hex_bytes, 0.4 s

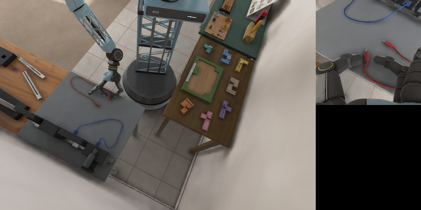R -184 1090 484, -10 61 -79, -99 -15 2, 26, tips 0 -26 158, 30 123 159, 0 23 160, -30 123 159. Base. Camera 1113, 12 92 37, 99 -13 0

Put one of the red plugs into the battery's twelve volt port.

7DD7F783F7F07FF814D51800800800800800800800800800800800800800800800
